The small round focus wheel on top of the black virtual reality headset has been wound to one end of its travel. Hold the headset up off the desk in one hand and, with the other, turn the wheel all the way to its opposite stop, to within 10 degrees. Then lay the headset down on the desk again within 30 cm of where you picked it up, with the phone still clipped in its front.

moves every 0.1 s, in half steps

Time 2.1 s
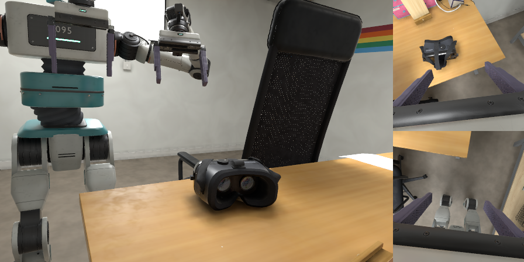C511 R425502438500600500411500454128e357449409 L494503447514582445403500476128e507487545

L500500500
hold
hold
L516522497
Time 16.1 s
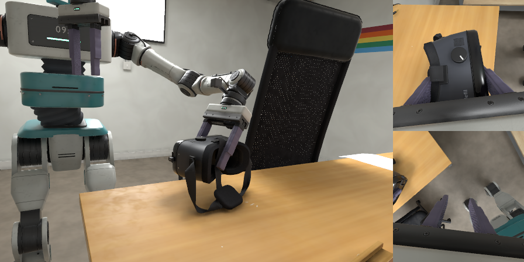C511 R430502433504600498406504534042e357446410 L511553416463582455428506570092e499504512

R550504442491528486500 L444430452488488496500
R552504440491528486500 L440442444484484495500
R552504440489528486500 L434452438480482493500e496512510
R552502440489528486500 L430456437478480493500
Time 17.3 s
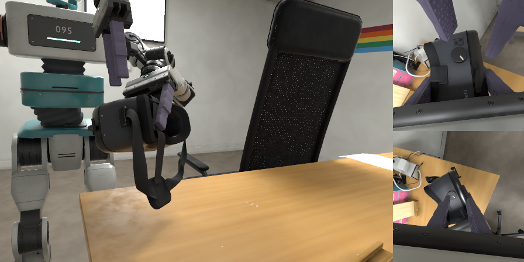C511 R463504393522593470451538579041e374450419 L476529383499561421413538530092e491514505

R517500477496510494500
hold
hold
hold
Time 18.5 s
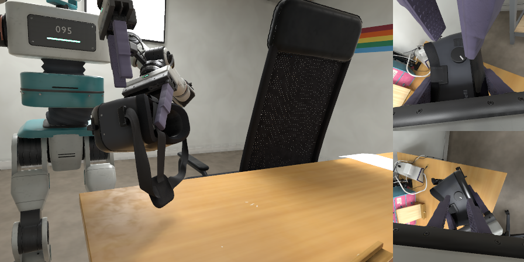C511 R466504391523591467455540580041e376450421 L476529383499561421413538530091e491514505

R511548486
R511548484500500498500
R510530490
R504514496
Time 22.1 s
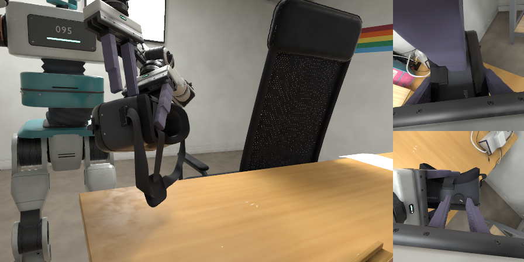C511 R467508390524591467452482414038e376452421 L475529383499561420413538531091e491514505

hold
R500500500
hold
hold
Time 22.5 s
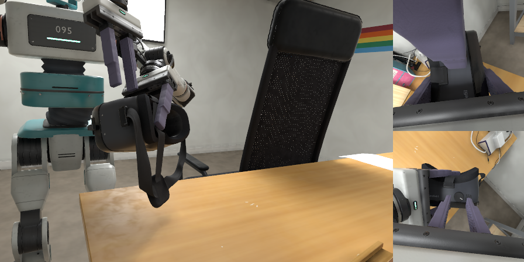C511 R466507390524591467452482414038e376451421 L475529383499561421413538530091e491514505

hold
hold
hold
R498500500
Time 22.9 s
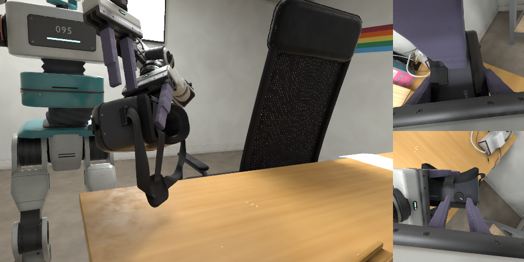C511 R466507390524591467452482414038e376451421 L475529383499561421413538530091e491514505

hold
R500500500
hold
hold
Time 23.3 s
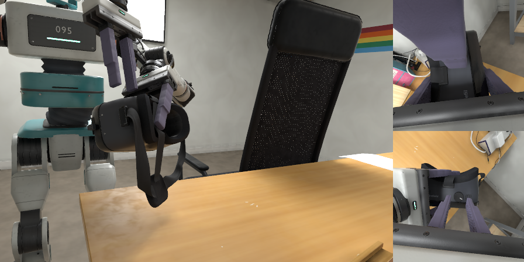C511 R466507390524591467452482414038e375451421 L475529383499561421413538530091e491514505

R484488511
R469478523 L504498502502500500500
R449476534 L524500505506496504500
R435484542500500500500 L548502508510492510500
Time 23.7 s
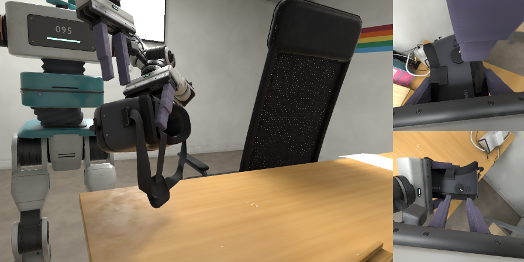C511 R460504394524591467452482414038e368447416 L478529383499562422412536530091e491513505

R432492545 L572506511517488515500
R430496547 L587508513521486517500
R430498547 L593506513521486519500
R431500543e445480486 L593508515521484519500
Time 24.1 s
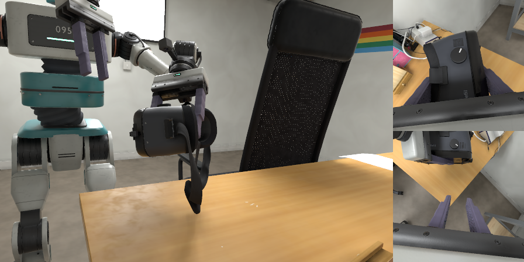C511 R444502404525591466452481415038e354442410 L496532386496573431405520526091e494507503

R443500534 L587514517521484517500
R459500526 L571524517521486517500
R479500515 L521544517514488511500
L471562517506492506500
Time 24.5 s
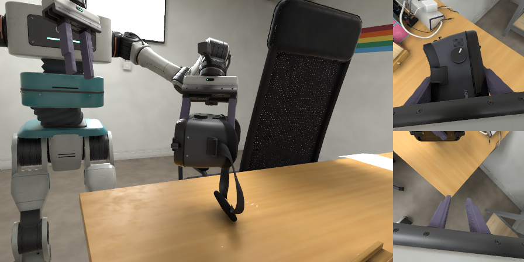C511 R435502410525591466452481414038e347440409 L509538389493581442402504517091e494503499

L443570516502498502500
L437566516
L434566514
L440566512
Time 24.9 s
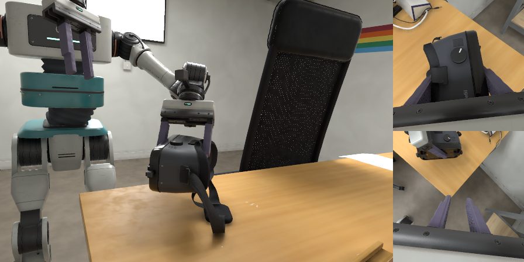C511 R435502410524591467452482414038e347440409 L496554392494581442401504516091e491513505

L456560510
L474552507
L488536502
L496526500500500500537
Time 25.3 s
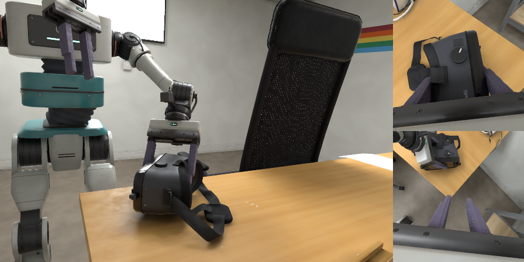C511 R435502410524591467452482414038e347440409 L489566393493581442401504517091e488518507

L500512502
L500504504
hold
hold
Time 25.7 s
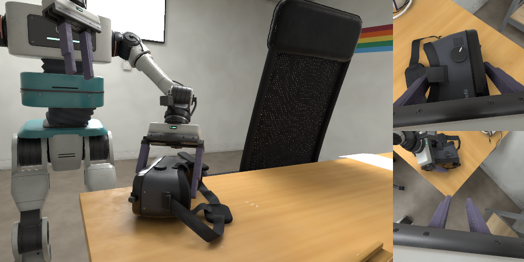C511 R435502410524591467452482414038e347440409 L489567394493581442401504517128e488519507

hold
L500496502
L503476516
L505452534
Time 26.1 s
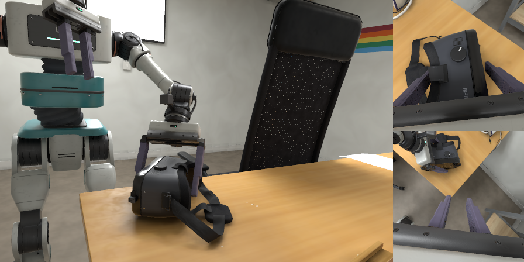C511 R435503410524591467452482414038e347440409 L490565395493581442401504516128e489518509

L508434548
L508424554
L506420556
L506422556
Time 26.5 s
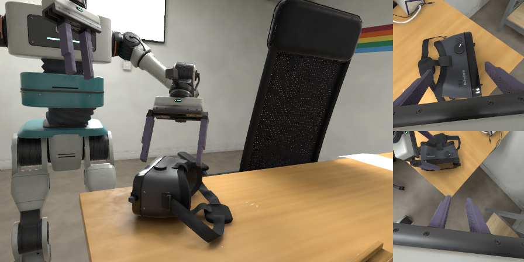C511 R435502410524591467452482414038e347440409 L491549406494581442401504516128e495514518

L506430550
L505444540
L503468522
hold
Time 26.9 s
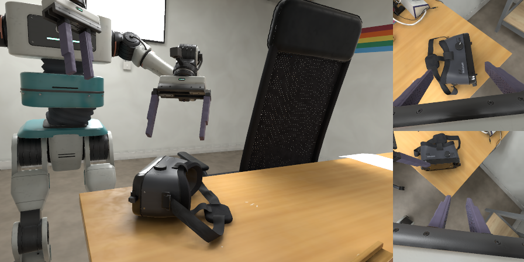C511 R435502410524591467452482414038e347440409 L492537415493581442401504516128e499509524

L500500500
hold
hold
hold
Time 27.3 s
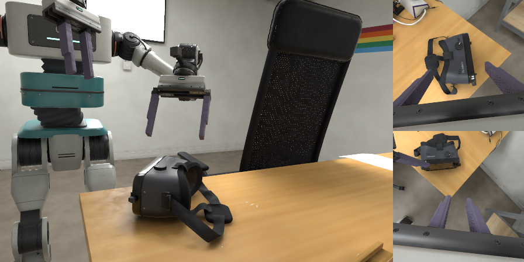C511 R435502410524591467452482414038e347440409 L492537415493581442401504517128e499509524

hold
hold
hold
hold
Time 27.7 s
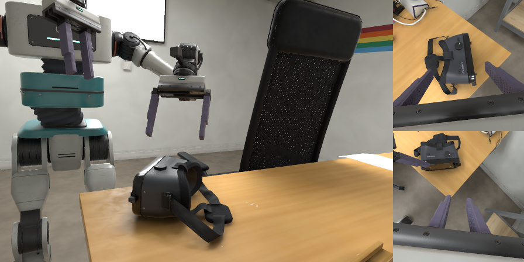C511 R435502410524591467452482414038e347440409 L492537415493581442401504517128e499509524

done
